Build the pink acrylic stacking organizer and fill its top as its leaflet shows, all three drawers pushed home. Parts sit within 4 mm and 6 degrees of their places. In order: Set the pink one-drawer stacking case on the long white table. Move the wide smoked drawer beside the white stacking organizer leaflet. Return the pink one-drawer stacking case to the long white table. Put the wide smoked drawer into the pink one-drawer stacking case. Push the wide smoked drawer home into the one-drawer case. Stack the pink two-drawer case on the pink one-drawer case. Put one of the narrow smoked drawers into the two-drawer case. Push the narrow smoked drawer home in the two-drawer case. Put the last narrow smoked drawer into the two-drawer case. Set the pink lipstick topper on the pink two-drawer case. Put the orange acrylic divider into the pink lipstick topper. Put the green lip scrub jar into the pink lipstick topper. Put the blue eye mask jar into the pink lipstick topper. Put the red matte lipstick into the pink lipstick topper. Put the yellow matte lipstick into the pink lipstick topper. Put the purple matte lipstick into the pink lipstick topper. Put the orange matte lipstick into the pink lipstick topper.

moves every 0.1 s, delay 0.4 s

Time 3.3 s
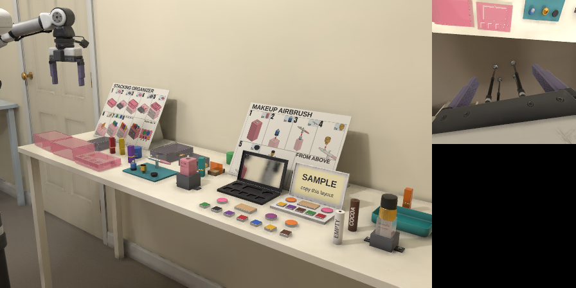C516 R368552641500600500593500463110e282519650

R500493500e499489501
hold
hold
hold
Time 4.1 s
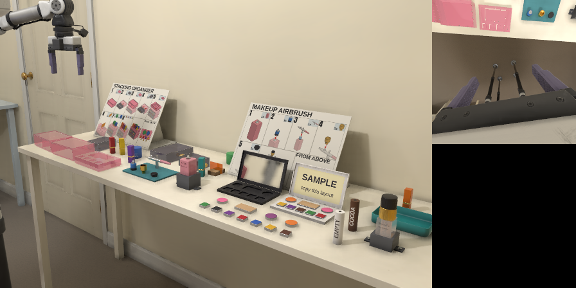C516 R368544641500600500593500463110e282510651

B502490508
B504485512
B505481515
B505477518
B506473521
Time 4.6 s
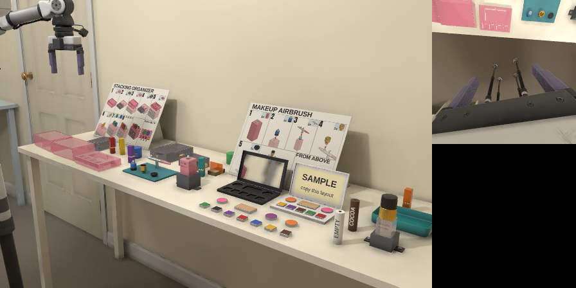C516 R369544641500600500593500464110e282510650

B507470523
B508467526
B509464528
B510461530
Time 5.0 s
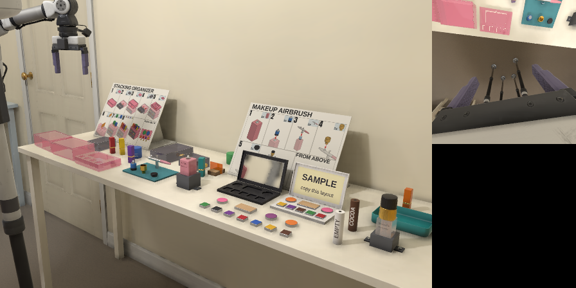C516 R372544644500600500595500469110e285510648

B510459531
B510458533
B510458534
B511458534
